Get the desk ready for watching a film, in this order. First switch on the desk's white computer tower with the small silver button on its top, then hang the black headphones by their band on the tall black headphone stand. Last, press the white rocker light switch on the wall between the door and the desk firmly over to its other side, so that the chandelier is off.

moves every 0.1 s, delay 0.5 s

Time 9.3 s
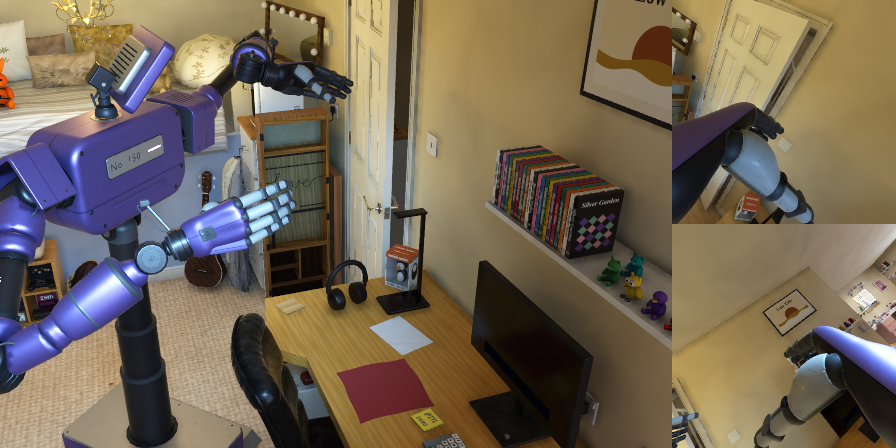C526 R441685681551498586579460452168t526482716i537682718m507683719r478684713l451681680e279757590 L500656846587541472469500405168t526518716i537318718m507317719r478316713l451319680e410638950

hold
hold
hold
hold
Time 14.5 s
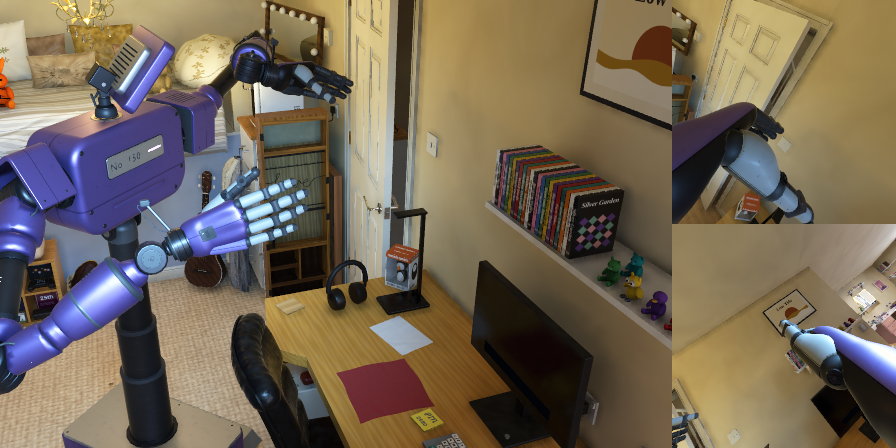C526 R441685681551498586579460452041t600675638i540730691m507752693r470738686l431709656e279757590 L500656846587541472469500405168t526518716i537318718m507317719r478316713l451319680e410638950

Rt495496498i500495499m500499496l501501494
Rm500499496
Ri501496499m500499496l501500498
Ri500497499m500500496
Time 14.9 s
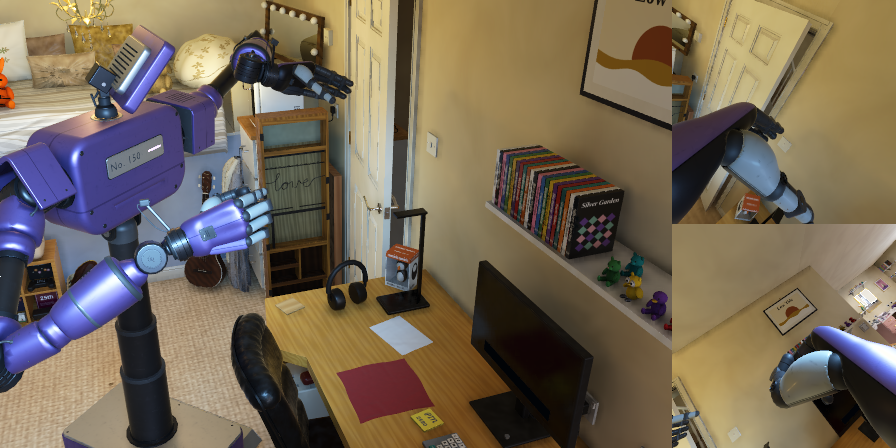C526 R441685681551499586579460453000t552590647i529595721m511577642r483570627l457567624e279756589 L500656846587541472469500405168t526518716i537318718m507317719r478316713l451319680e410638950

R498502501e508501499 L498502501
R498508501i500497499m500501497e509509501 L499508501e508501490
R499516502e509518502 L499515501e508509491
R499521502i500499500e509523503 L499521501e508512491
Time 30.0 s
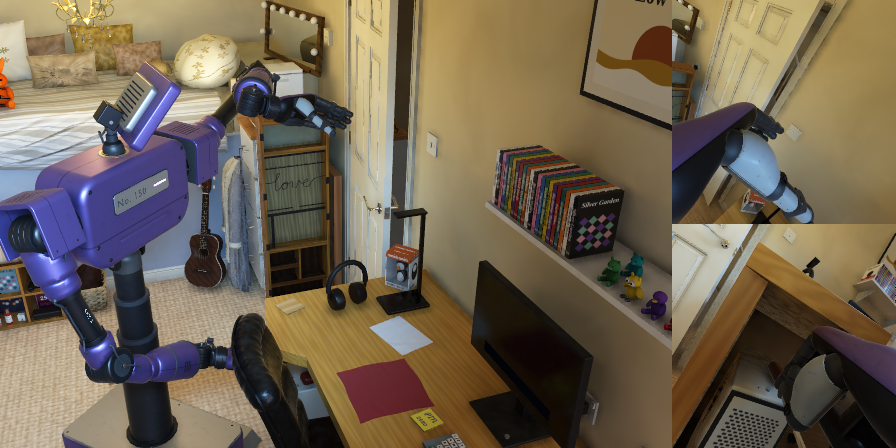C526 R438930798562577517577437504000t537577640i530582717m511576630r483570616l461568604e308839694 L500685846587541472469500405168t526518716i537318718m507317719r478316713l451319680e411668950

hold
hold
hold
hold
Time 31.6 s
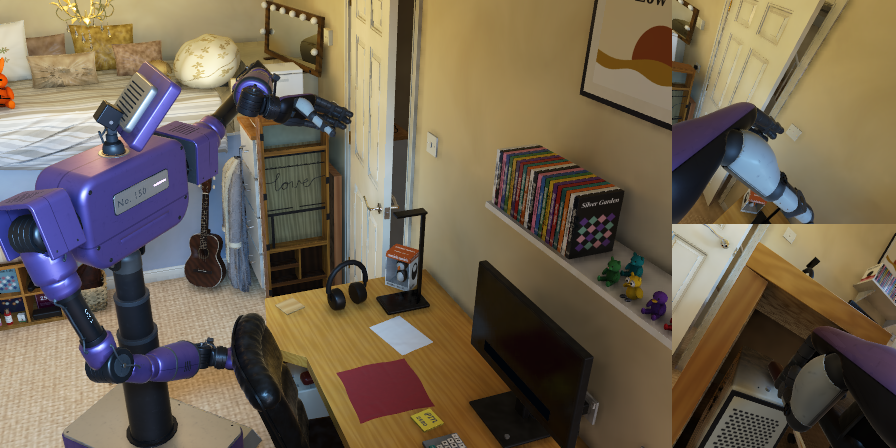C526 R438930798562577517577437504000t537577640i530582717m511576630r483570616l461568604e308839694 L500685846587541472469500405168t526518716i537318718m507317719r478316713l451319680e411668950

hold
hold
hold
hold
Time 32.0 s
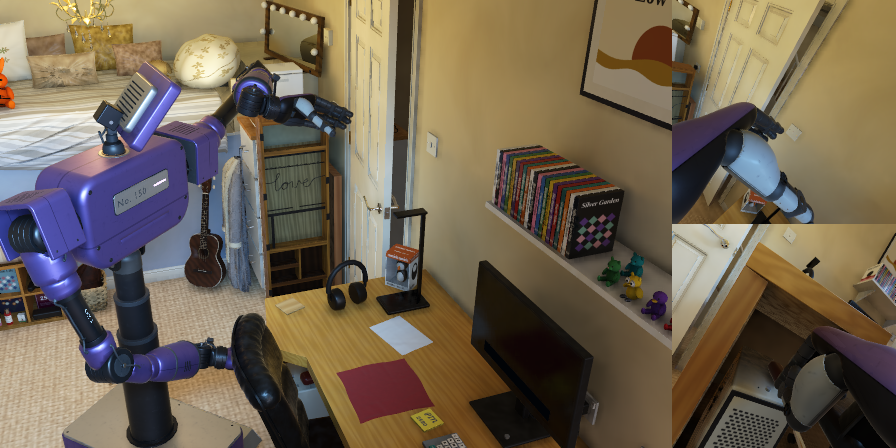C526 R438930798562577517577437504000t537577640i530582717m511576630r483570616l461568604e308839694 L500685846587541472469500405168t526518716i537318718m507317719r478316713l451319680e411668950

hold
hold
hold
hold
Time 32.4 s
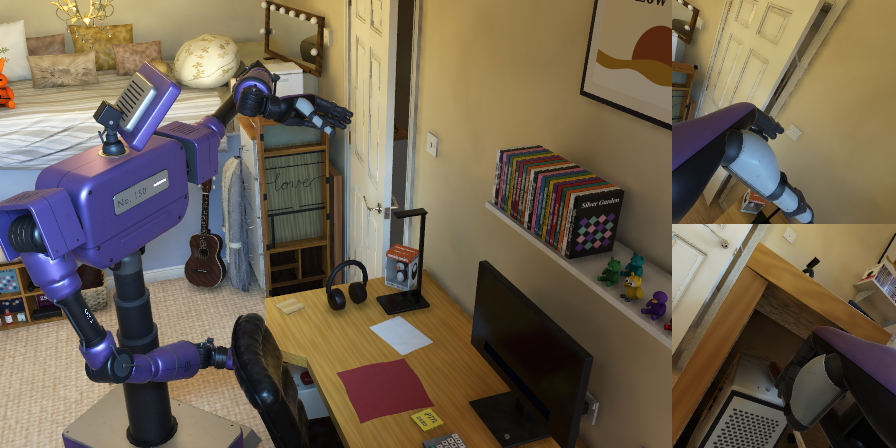C526 R438930798562577517577437504000t537577640i530582717m511576630r483570616l461568604e308839694 L500685846587541472469500405168t526518716i537318718m507317719r478316713l451319680e411668950

hold
hold
hold
hold
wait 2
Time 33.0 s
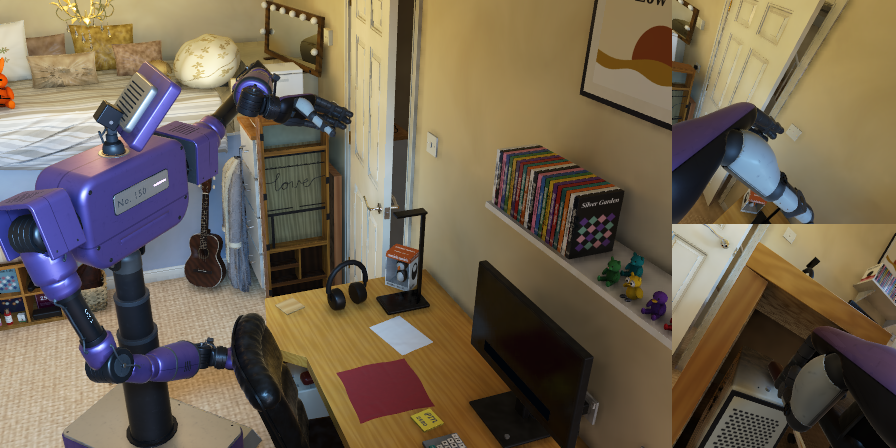C526 R438930798562577517577437504000t537577640i530582717m511576630r483570616l461568604e308839694 L500685846587541472469500405168t526518716i537318718m507317719r478316713l451319680e411668950

hold
hold
hold
hold
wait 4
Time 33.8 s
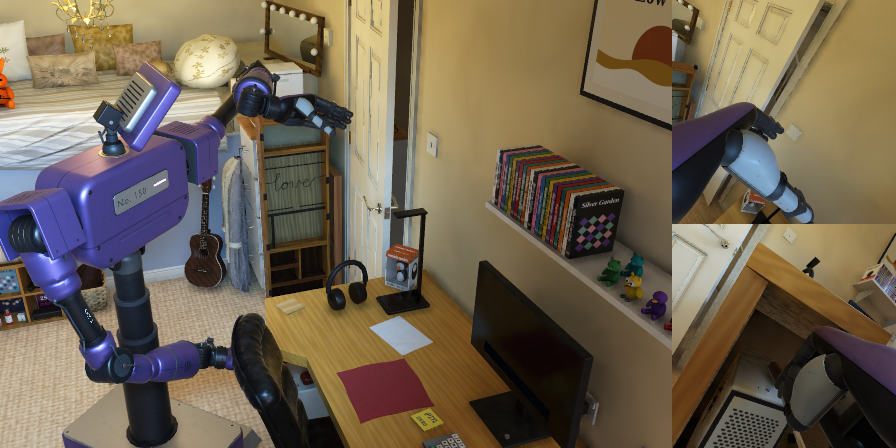C526 R438930798562577517577437504000t537577640i530582717m511576630r483570616l461568604e308839694 L500685846587541472469500405168t526518716i537318718m507317719r478316713l451319680e411668950

hold
hold
hold
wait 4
R505500501
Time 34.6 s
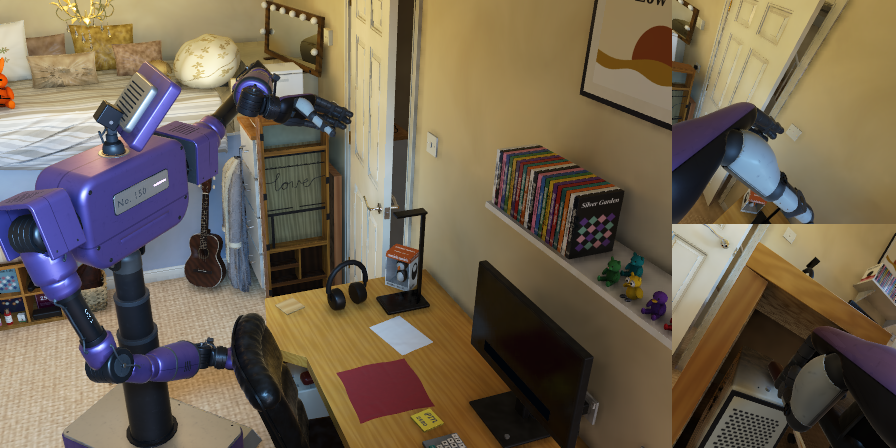C526 R438930798562577517577437504000t537577640i530582717m511576630r483570616l461568604e308839694 L500685846587541472469500405168t526518716i537318718m507317719r478316713l451319680e411668950

R511500503
R516500504
R518501505
R519503504
R517505504
R511509502
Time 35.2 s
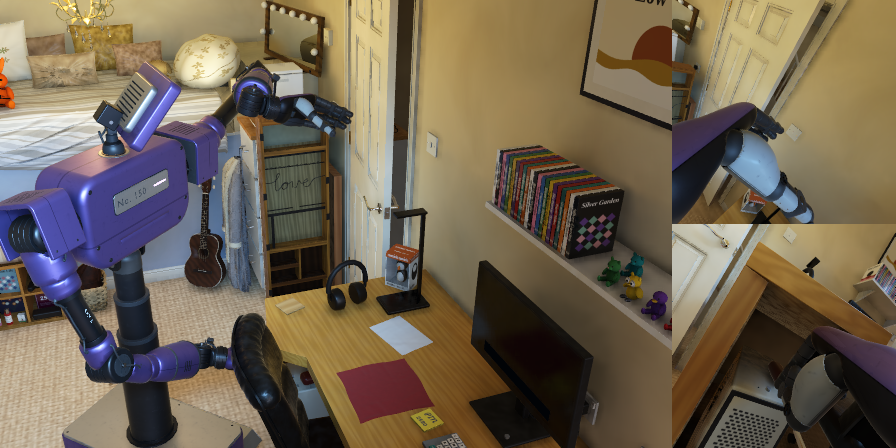C526 R438930798562577517577437504000t537577640i530582717m511576630r483570616l461568604e309839694 L500685846587541472469500405168t526518716i537318718m507317719r478316713l451319680e411668950

R504511501
R500510500
R499507500
R499506500
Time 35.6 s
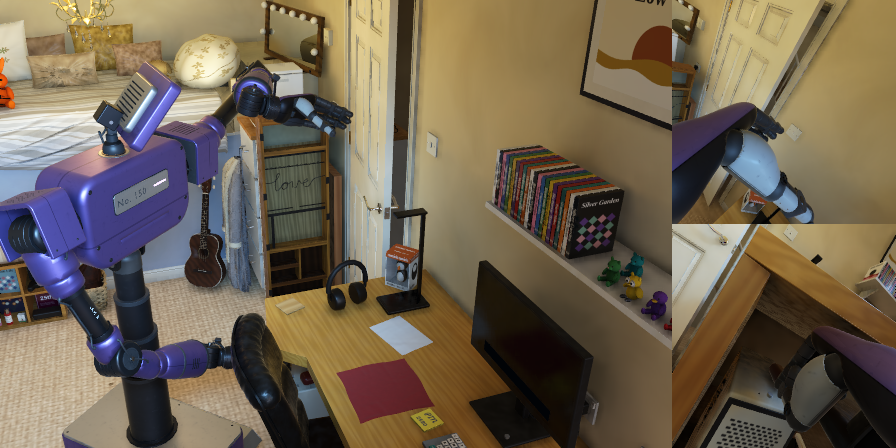C526 R447931801562576518577436504000t537577640i530582717m511576630r483570616l461568604e315837700 L500685846587541472469500405168t526518716i537318718m507317719r478316713l451319680e411668949

R499506501
R499504501
R499503500
Ri500502501
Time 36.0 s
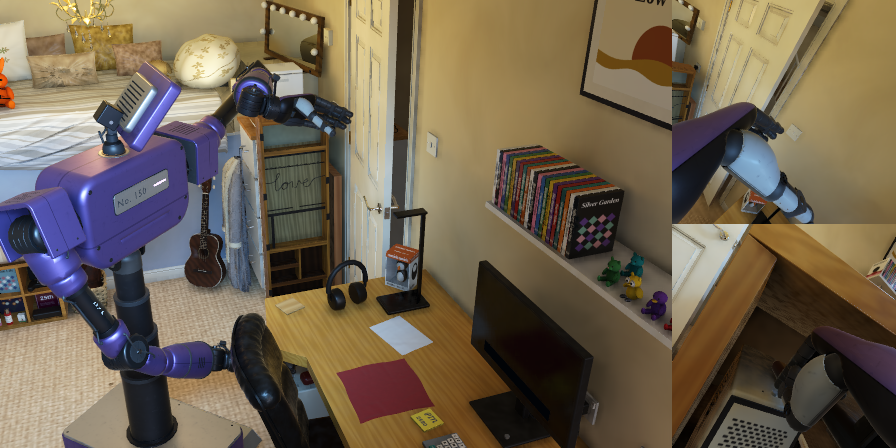C526 R450936801562576518577436504000t537577640i530582717m511576630r483570616l461568604e318835706 L500685846587541472469500405168t526518716i537318718m507317719r478316713l451319680e411668949

hold
R499494499
R499486499
R496476499
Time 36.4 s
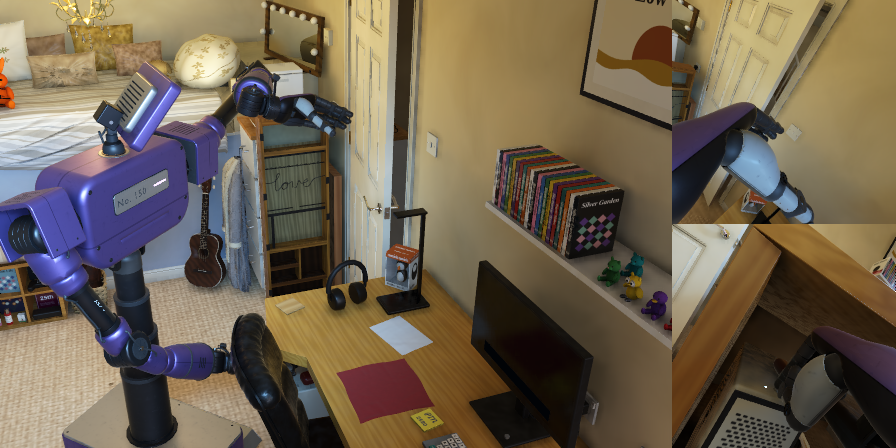C526 R450939801562576518577436504000t537577640i530582717m511576630r483570616l461568604e319835708 L500685846587541472469500405168t526518716i537318718m507317719r478316713l451319680e411668949

R493472499
R494481499
hold
Ri500499500
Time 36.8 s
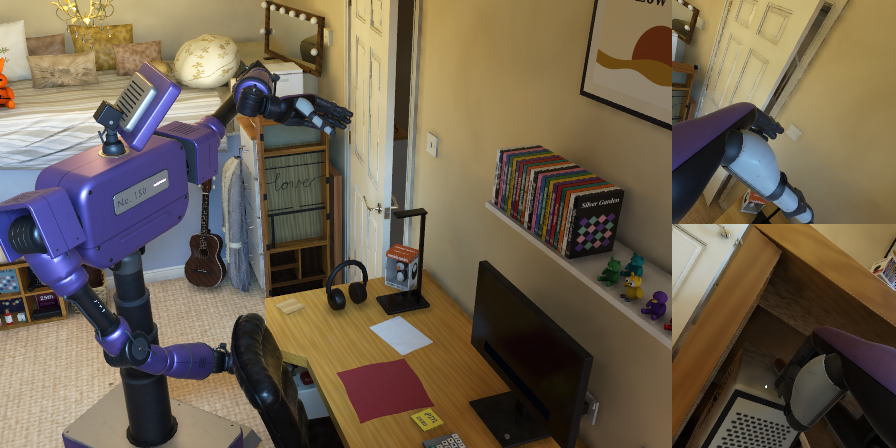C526 R450939801562577517577437504000t537577640i530584718m511576630r483570616l461568604e319835707 L500685846587541472469500405168t526518716i537318718m507317719r478316713l451319680e411668950

hold
hold
hold
R499498500
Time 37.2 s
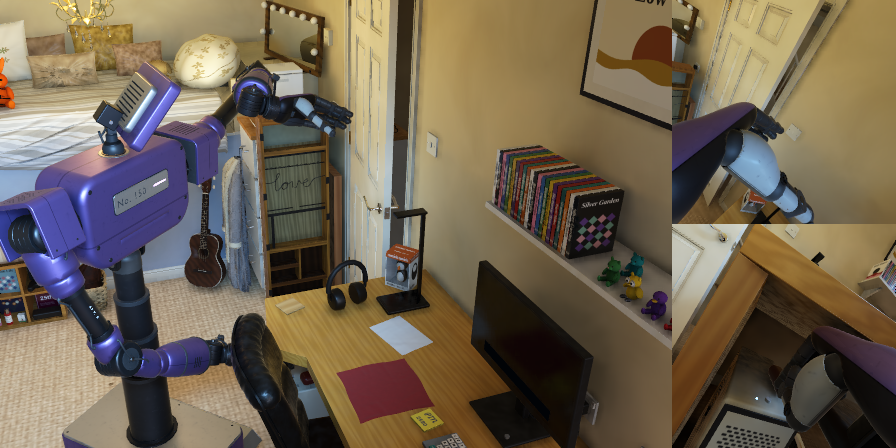C526 R448929801561578517578438504000t537577640i530584718m511576630r483570616l461568604e314837699 L500685846587541471468500405168t526518716i537318718m507317719r478316713l451319680e411668950

hold
hold
hold
hold
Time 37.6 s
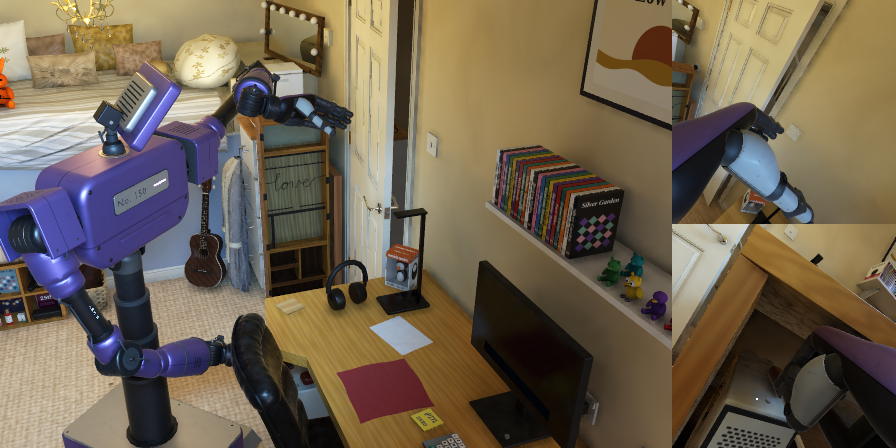C526 R448929801562577517578437504000t537577640i531582717m511576630r483570616l461568604e314837699 L500685846587541472469500405168t526518716i537318718m507317719r478316713l451319680e411668950

hold
hold
hold
R499499500
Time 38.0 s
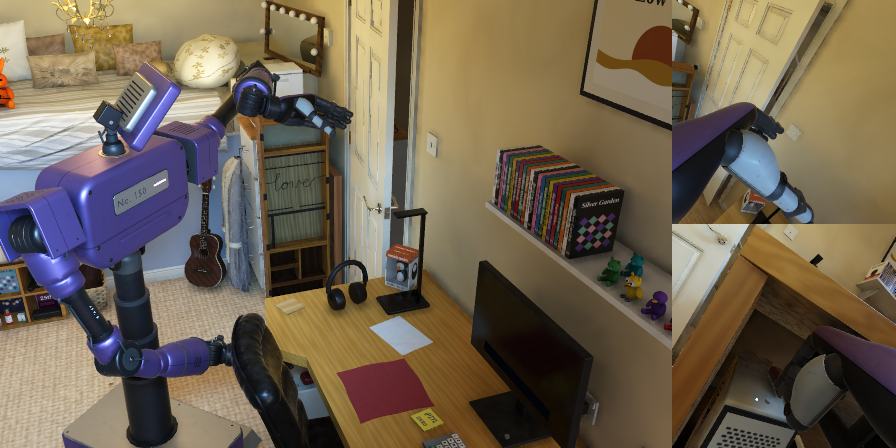C526 R448929801562577517577437504000t537577640i531582717m511576630r483570616l461568604e314837699 L500685846587541472469500405168t526518716i537318718m507317719r478316713l451319680e411668950

Re511496500
Re517493497
Re522491496
R500499501e523491495
Re523491495
Re523490496
R497496499e521490492 L500500501501501501500t500493501i500507501m500508500r500508500l500505503
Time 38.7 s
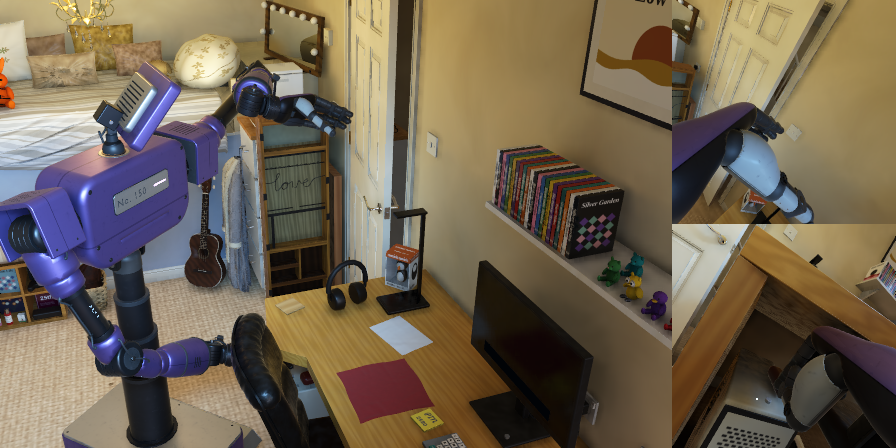C526 R448929801562577517577437503000t537577640i531582717m511576630r483570616l461568604e315837699 L500685846587541472469500405168t526518716i537318718m507317719r478316713l451319680e411668950

R489492498e513494484 L504503502503503504500t500489501i500512501m500512500r500512500l500509505
R480488495e501500477 L508507503505505506500t500488501i500514500m500512500r500512500
R472484494e492503472 L510510503506508508500t500487500i500511500m500512500r500512500l501508504
R467483492e487504471 L513513503507510509500t500487500i500512500m500512500r500512500l501509504
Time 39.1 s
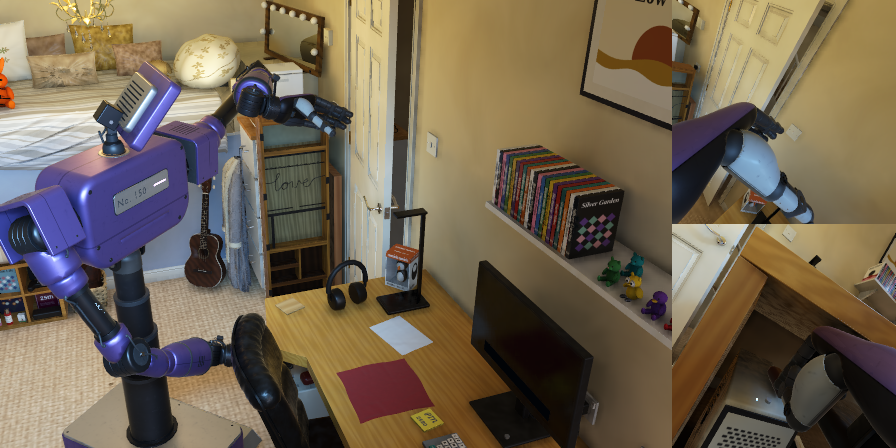C526 R448929801563576517577436503000t537577640i531582717m511576630r483570616l461568604e322834697 L500685846587541472469500405168t526518716i537318718m507317719r478316713l451319680e411668950

R462480492e484504470 L516517502508511510500t500488500i500513500m500512500r500512500l500509504
R458481491e482504471 L519522501508513508500t500487500i500511500m500512500r500512500l500510504
R456491488e480504474 L522531501507514506500t500488500i500512500m500512500r500512500l500511503
R459495489e481504478 L524539503506514503500t500489500i500512500m500512500r500512500l500511502
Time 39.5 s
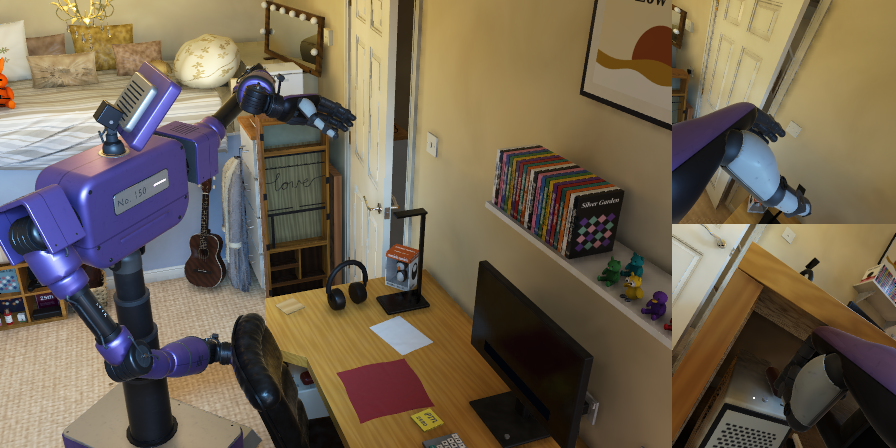C526 R441925799561577517578437504000t537577640i531582717m511576630r483570616l461568604e326832690 L503689846582549469463503407149t527506718i537333719m507330719r478329713l451328685e411671951

R465497492e484503483 L521542504504513501500t500490500i500512500m500512500r500512500l500512500
R477498495e491501491 L515539504502510499500t500490500i500512500m500512500r500512500l500511500
Re499499497 L506523503t500490500i500512500m500512500r500512500l500511500
R499500501 L500507502499500498500t500491500i500512500m500512500r500512500l500512500
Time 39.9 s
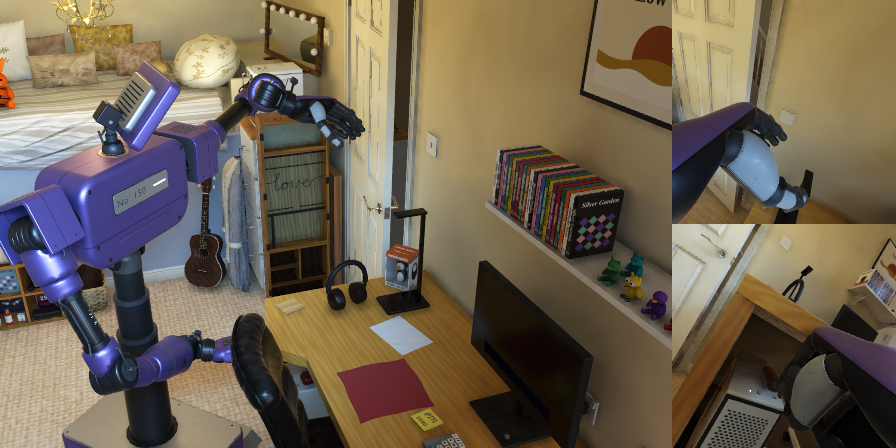C526 R424918794561577517578438504000t537577640i531582717m511576630r483570616l461568604e318835677 L510699845566565462445508417117t527489718i537347719m507346719r478345713l452340690e412685956

Lt500491500i500505500m500511500r500510500l500511500
Lt500491500i500505500m500505500r500505500l500504500
Lt500499500m500501500r500503500l500503500
L499500502t500489498i500509499m500503499
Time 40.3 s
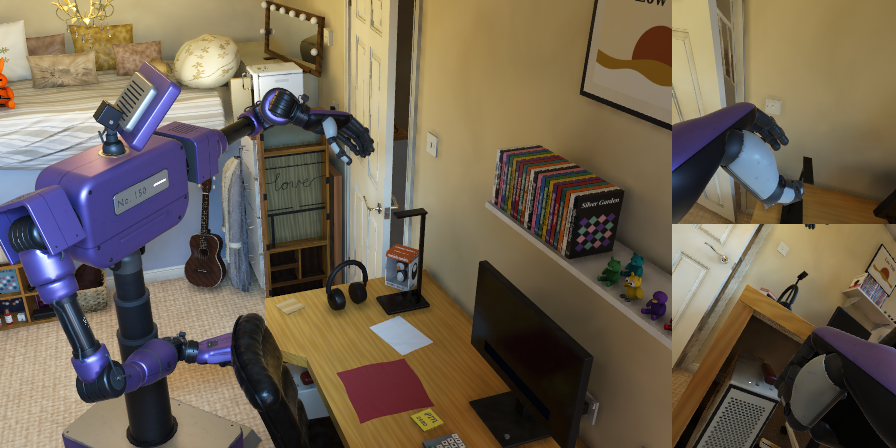C526 R412917791562577517577437504000t537577640i531582717m511576630r483570616l461568604e310836669 L518716846555571455430510430088t527476718i537364719m507361719r478361713l452357691e414713961

L498499502t500499500i500501500m500501500
L497498503t500488498i500505499m500504499
Lt500502501i500496500m500499500
hold
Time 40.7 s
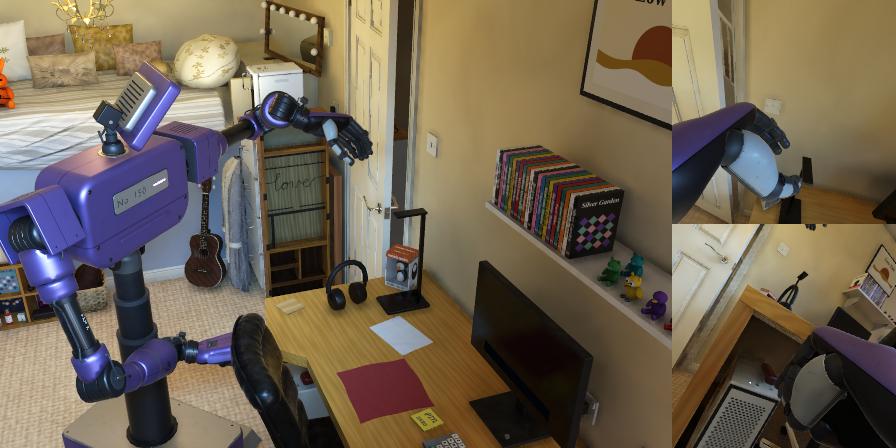C526 R412917791562577517577437504000t537577640i531582717m511576630r483570616l461568604e310836669 L518716846556569455430511429066t527465718i537373719m507373719r478372713l452367691e414718961

Li500496501
hold
Lt500501500
hold
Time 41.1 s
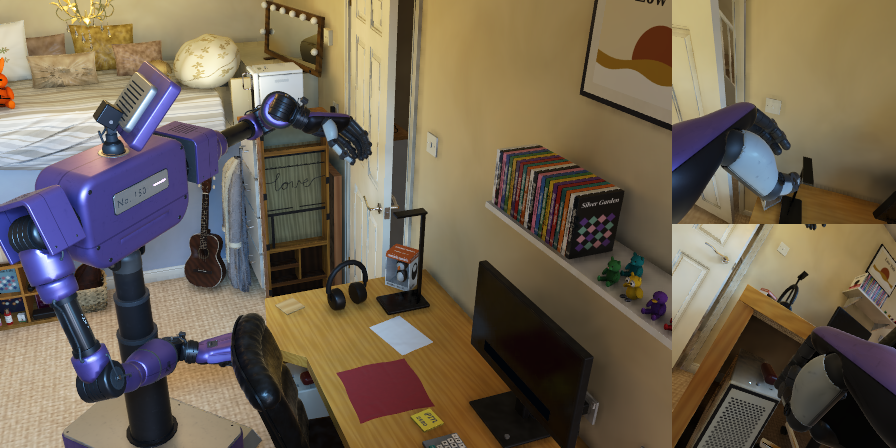C526 R412917791562577517577437504000t537577640i531582717m511576630r483570616l461568604e310836669 L518716846557569455430511429055t527458716i537378719m507375719r478373713l452369691e414718961

hold
hold
hold
hold
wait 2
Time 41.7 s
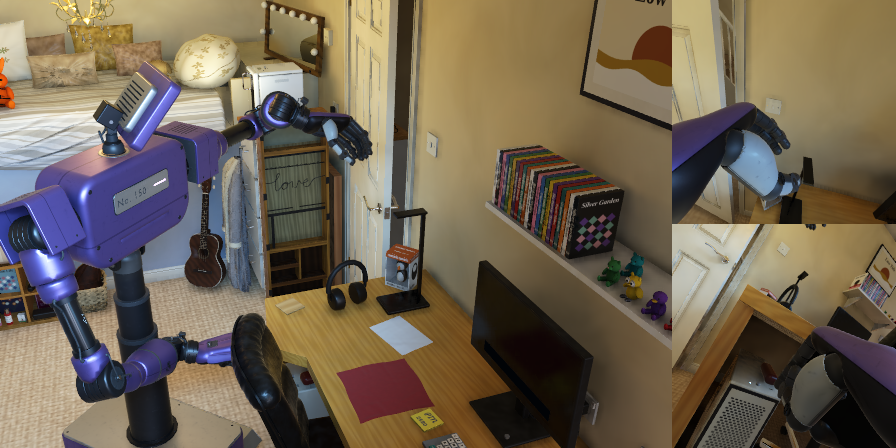C526 R412917791562577517577437504000t537577640i531582717m511576630r483570616l461568604e310836669 L518717846556569455430511429062t526462718i537374720m507374719r478373713l452369691e414718961

hold
hold
hold
hold
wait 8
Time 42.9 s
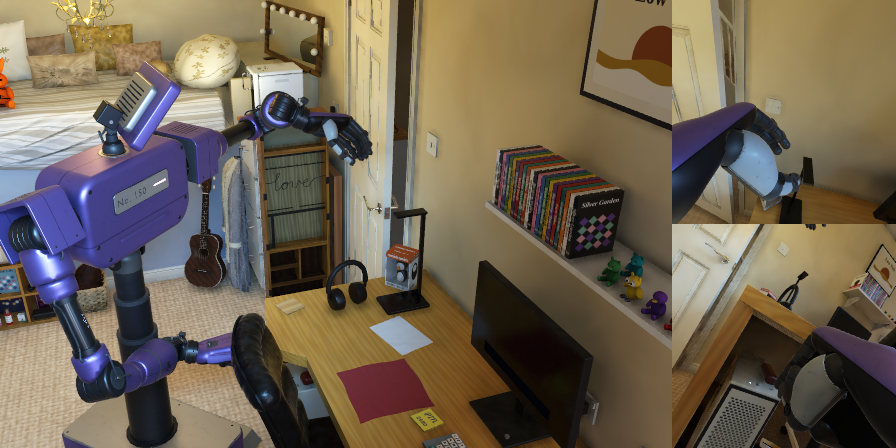C526 R412917791562577517577437504000t537577640i531582717m511576630r483570616l461568604e310836669 L518717846556569455430511429062t526462718i537374720m507374719r478373713l452369691e414718961

hold
hold
hold
hold
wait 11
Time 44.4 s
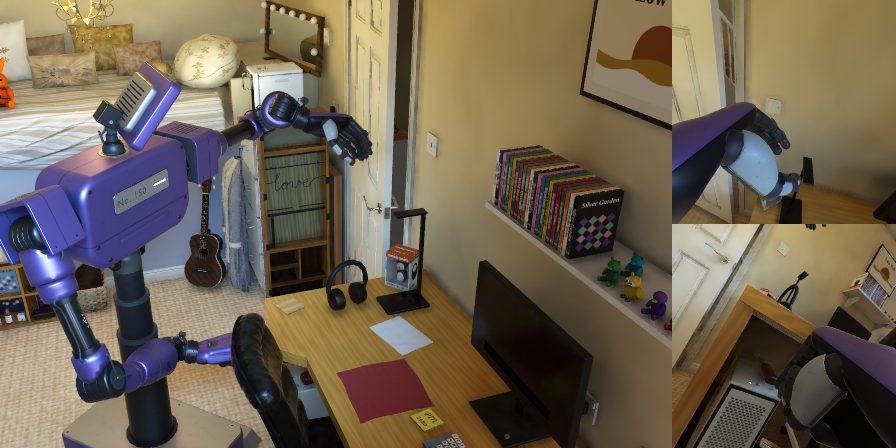C526 R412917791562577517577437504000t537577640i531582717m511576630r483570616l461568604e310836669 L518717846556569455430511429062t526462718i537374720m507374719r478373713l452369691e414718961

hold
hold
hold
hold
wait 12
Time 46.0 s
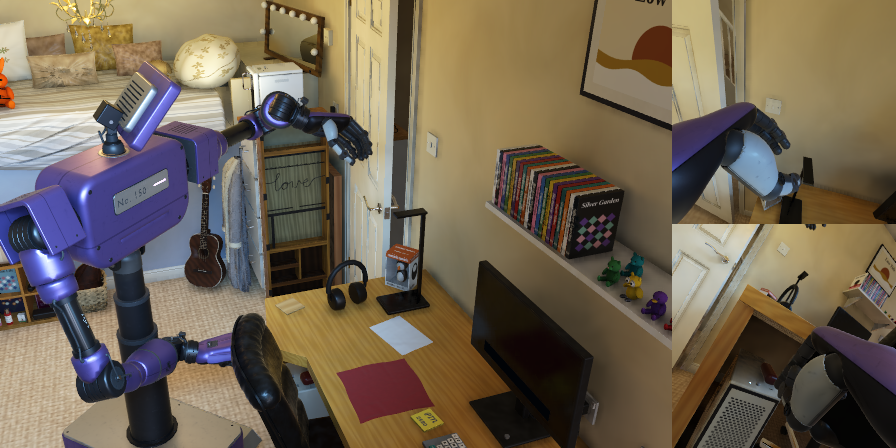C526 R412917791562577517577437504000t537577640i531582717m511576630r483570616l461568604e310836669 L518717846556569455430511429062t526462718i537374720m507374719r478373713l452369691e414718961

hold
hold
hold
hold
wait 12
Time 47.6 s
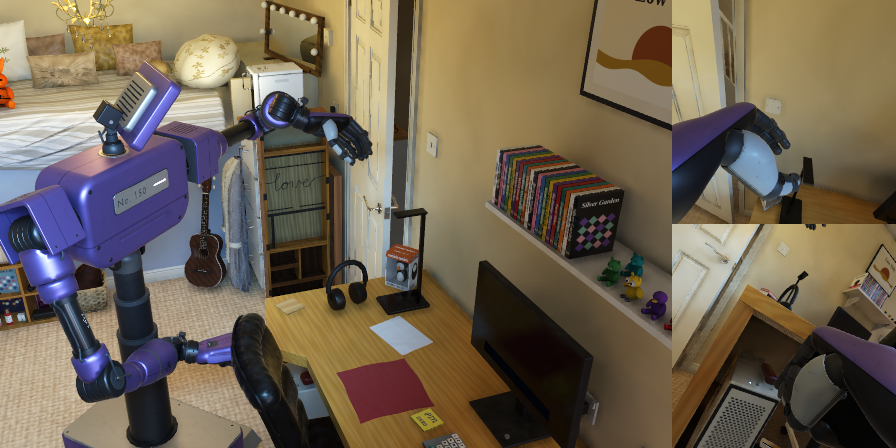C526 R412917791562577517577437504000t537577640i531582717m511576630r483570616l461568604e310836669 L518717846556569455430511429062t526462718i537374720m507374719r478373713l452369691e414718961

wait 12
Re503499498 L498499502e500477499
Le500476499
L498498504
L499503504500502501500
L501512503501506504500e503505498
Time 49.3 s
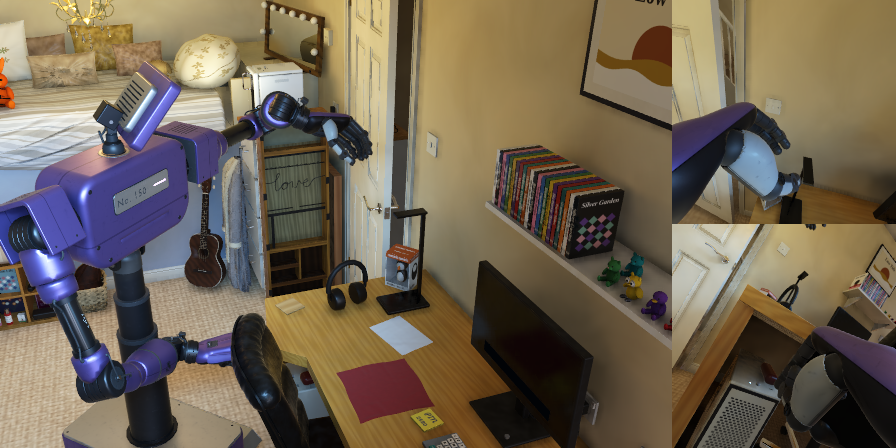C526 R412917791562577517577437504000t537577640i531582717m511576630r483570616l461568604e310836669 L518717846556569455430511429062t526462718i537374720m507374719r478373713l452369691e414718961

L505519503502509506500e505519496
L508523504503511508500e506521494
L509526505504513509500e502514497
L509527505504514508500e499505499
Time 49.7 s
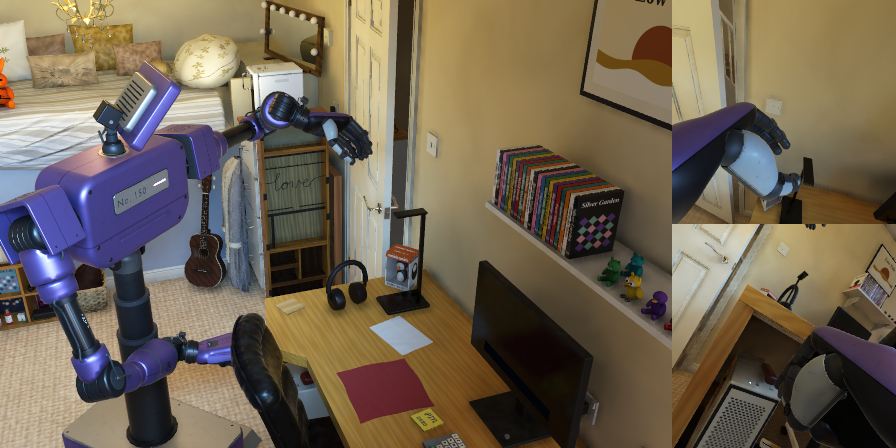C526 R412917791562577517577437504000t537577640i531582717m511576630r483570616l461568604e309836669 L518717847556570455430511429062t526462718i537374720m507374719r478373713l452369691e414720961

L509530504505514508500e499501501
L509531505505514507500e499497502
L509530505504514506500
L507531506503514506500
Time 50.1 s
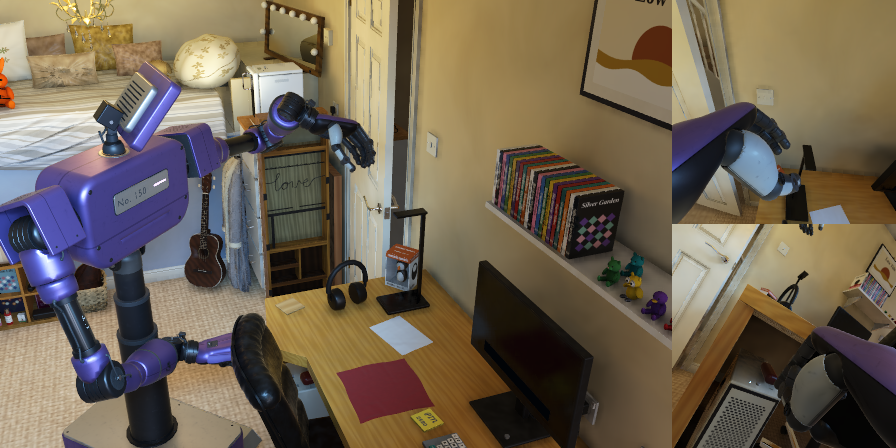C526 R412917791562577517577437504000t537577640i531582717m511576630r483570616l461568604e309836669 L521726847541577451420505441062t526462718i537374720m507374719r478373713l452369691e417736957

L507531507503514506500
L505533507502514507500
L504533508500514507500
L503532509499514506500
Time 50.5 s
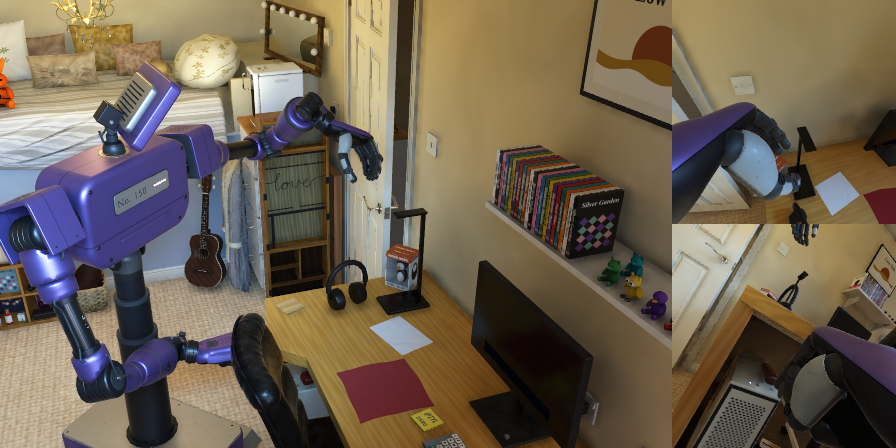C526 R412917791562577517578437504000t537577640i531582717m511576630r483570616l461568604e310836669 L524740848517585450408496462062t526462718i537374720m507374719r478373713l452369691e417744956

L503533510499514505500e508498495
L504534510498514505500e511501492
L503537509499514504500e513506489
L504539508500514502500e516509486
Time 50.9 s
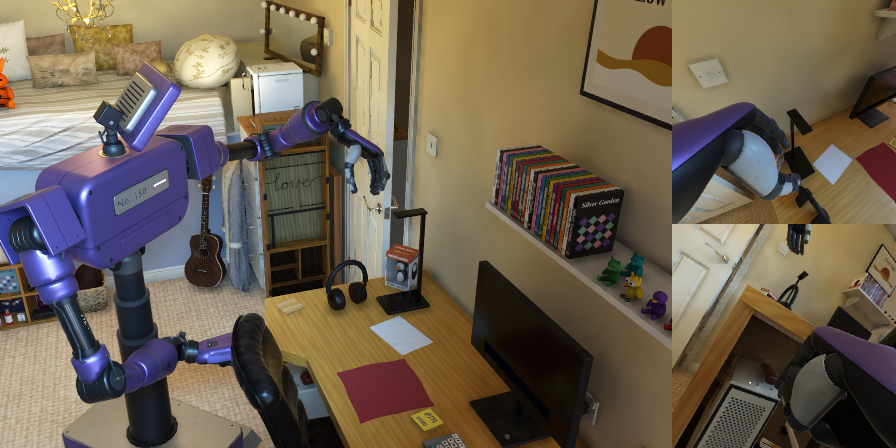C526 R412917791562577517578437504000t537577640i531582717m511576630r483570616l461568604e310837669 L526754851493587452402484486062t526462718i537374720m507374719r478373713l452369691e417746956

L505541504502515500500e520513481
L505542500504515498500e524518476
L505541495506514496500
L504540493507514495500
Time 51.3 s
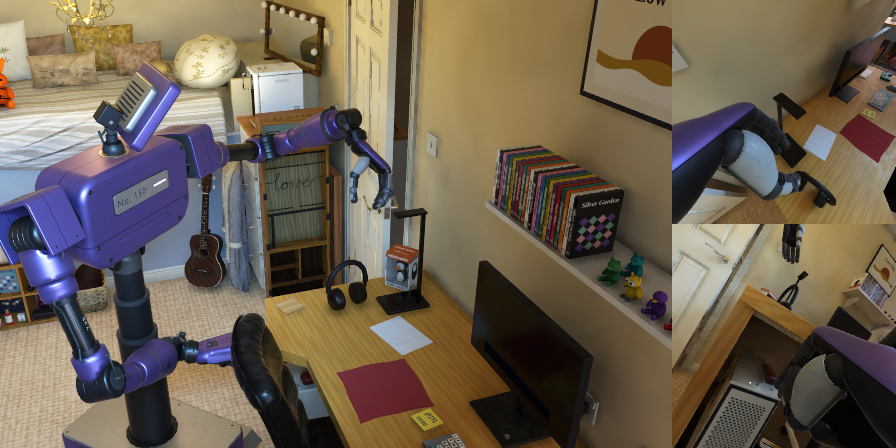C526 R412917791562577517577437504000t537577640i531582717m511576630r483570616l461568604e309836669 L527769854470584455405473512062t526462718i537374720m507374719r478373713l452369691e418748954

R499499500 L504536492506515494500
L506533490504516494500
L505528488500515496500
L505523486495514497500
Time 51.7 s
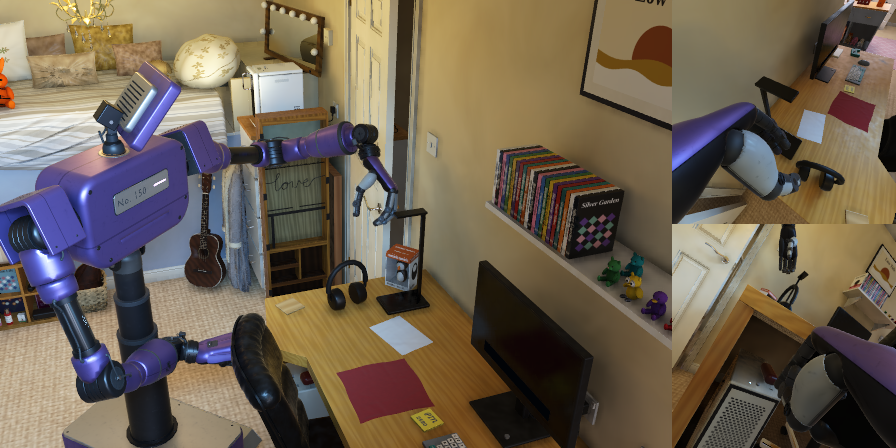C526 R412917791562577517578437504000t537577640i531582717m511576630r483570616l461568604e309836669 L529787856457584467412469536062t526462718i537374720m507374719r478373713l452369691e425751949

L503518487490512498500
L501514489486510500500
L499512493484507501500
L498511497483505501500
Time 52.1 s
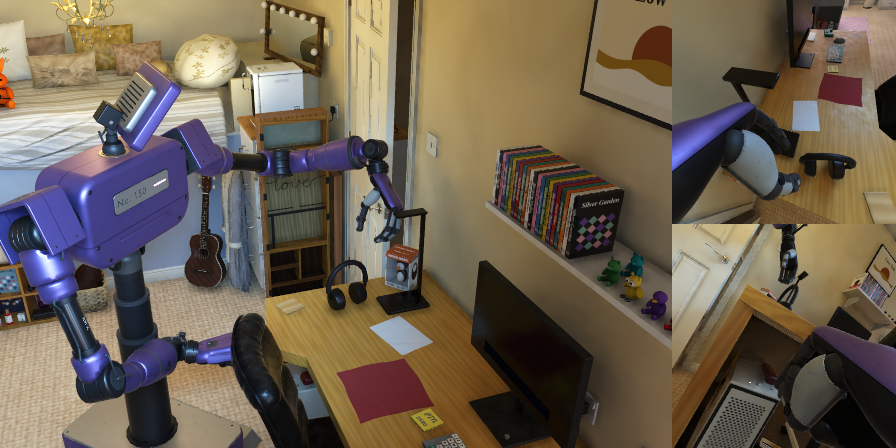C526 R412917791562577517577437504000t537577640i531582717m511576630r483570616l461568604e309836669 L532803853455588484422471556062t526462718i537374720m507374719r478373713l452369691e432760939

L496510502483503501500
L496509505484501501500
L495509505486500501500
L495507504489501502500
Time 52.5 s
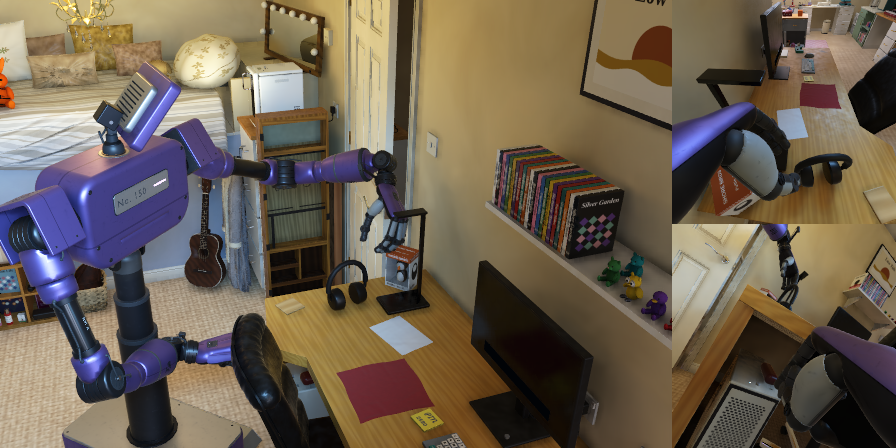C526 R412917791562577517578437504000t537577640i531582717m511576630r483570616l461568604e309836669 L533810846452585478435482574062t526462718i537374720m507374719r478373713l452369691e437768929

L496506503491501502500
L497504503493501502500
hold
L498500501500500501500
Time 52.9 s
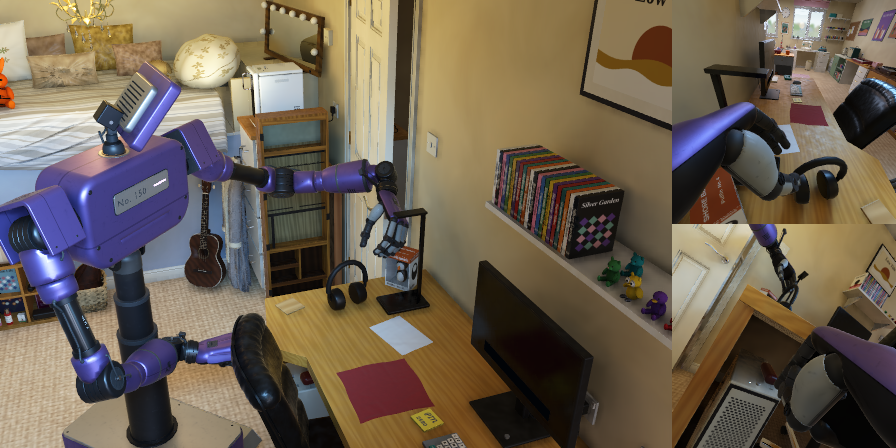C526 R412917791562577517578437504000t537577640i531582717m511576630r483570616l461568604e309836669 L533814846451577459439503579062t526462718i537374720m507374719r478373713l452369691e434777926

hold
hold
L498499501
hold
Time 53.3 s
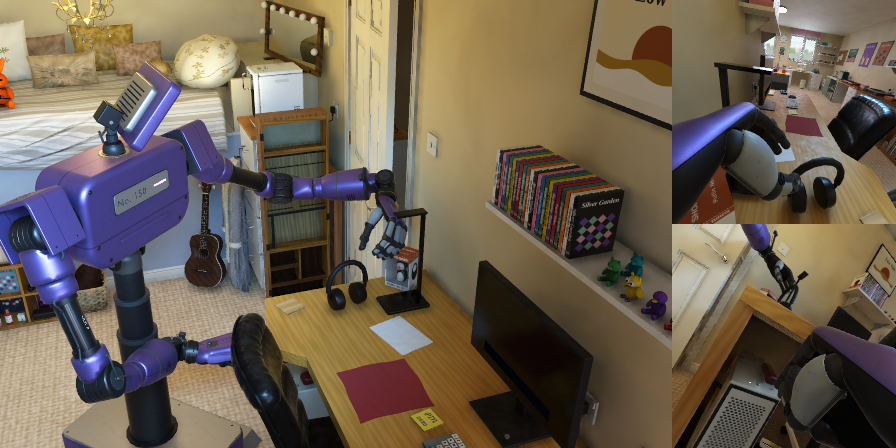C526 R412917791562577517578437504000t537577640i531582717m511576630r483570616l461568604e309836669 L532816846449570449440513579062t526462718i537374720m507374719r478373713l452369691e432783924

hold
L497498500
hold
hold
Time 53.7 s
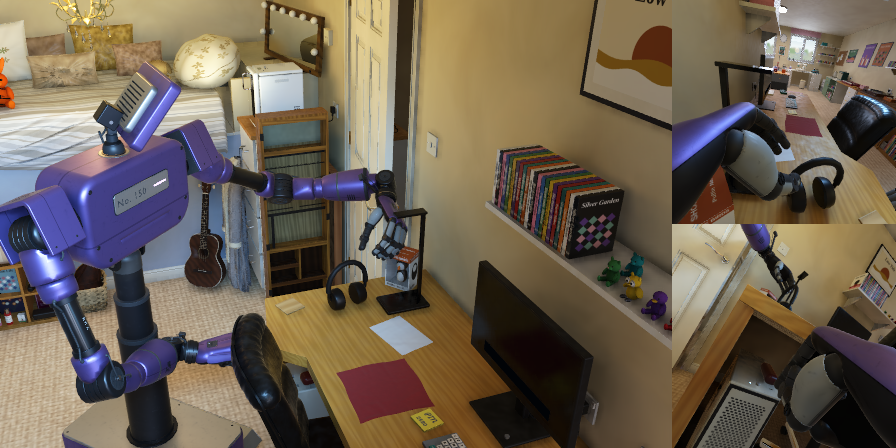C526 R412917791562577517577437504000t537577640i531582717m511576630r483570616l461568604e309836669 L532816846449570450440513579062t526462718i537374720m507374719r478373713l452369691e433783923

hold
hold
hold
L498499500
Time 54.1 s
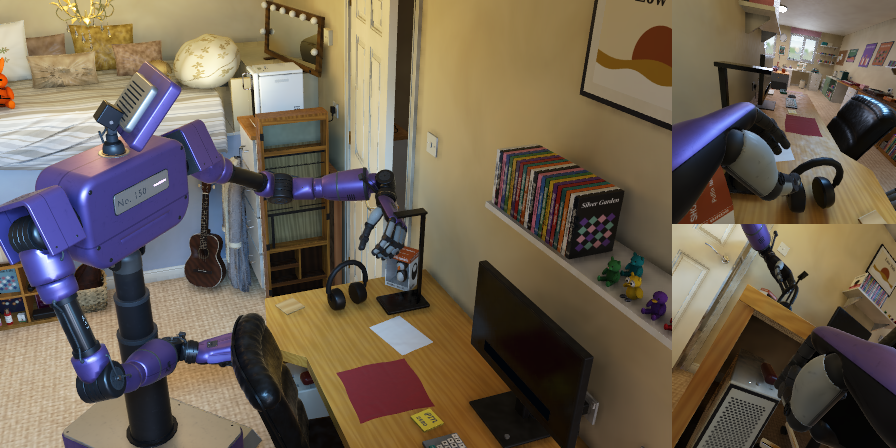C526 R412917791562577517577437504000t537577640i531582717m511576630r483570616l461568604e309836669 L531816846449570450440512579062t526462718i537374720m507374719r478373713l452369691e433783924

hold
hold
hold
hold
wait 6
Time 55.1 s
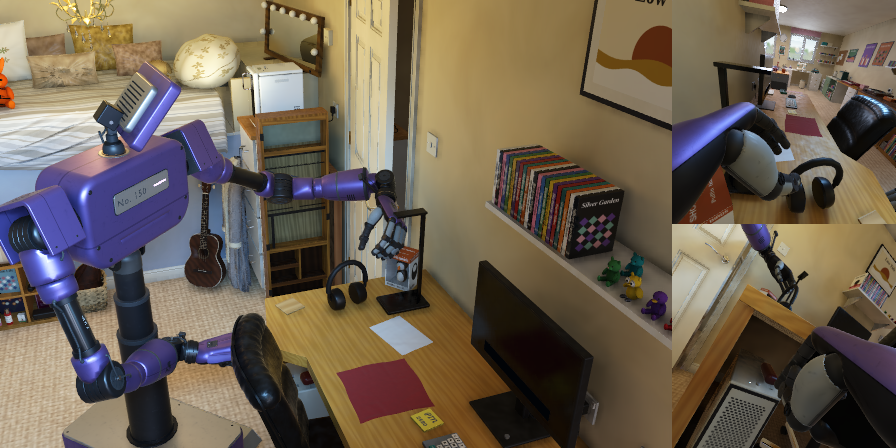C526 R412917791562577517577437504000t537577640i531582717m511576630r483570616l461568604e309836669 L531816846449570450440512579062t526462718i537374720m507374719r478373713l452369691e432783924

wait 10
L495504498t500498500i500503500m500501501r500502500l500502500
L491509495t500495500i500506500m500504501r500505500l500505500
L488514491i500506500
L487515490t500496500i500506500m500506500r500505500l500505500
L486517489t500497500i500506500m500506500r500505500l500505500
